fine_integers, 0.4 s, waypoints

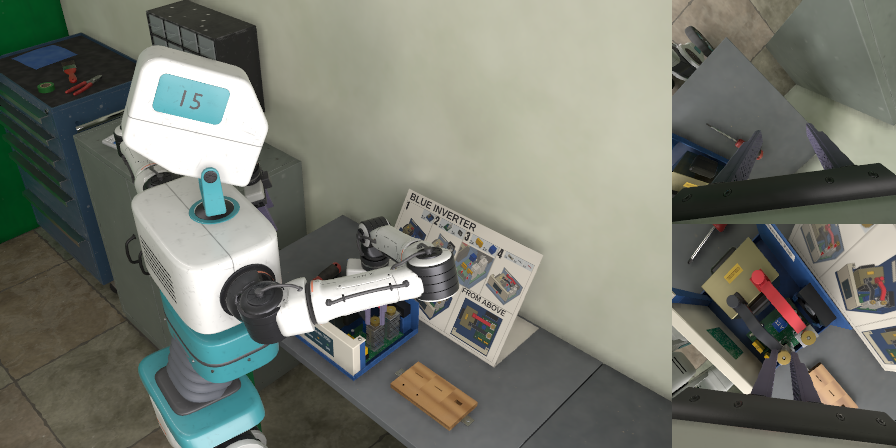R 394 -100 114, 0 0 -100, 78 -63 0, 23. L 358 354 178, 32 12 -94, 39 89 24, 80. Base. Camera -339 -1123 1285, 43 69 -58, 84 -55 -4
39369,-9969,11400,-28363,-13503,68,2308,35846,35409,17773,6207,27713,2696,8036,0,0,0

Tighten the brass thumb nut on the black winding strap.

39353,-9966,11414,-31425,1074,-15,0,35834,35411,17746,6207,27719,2695,8036,-17,0,0
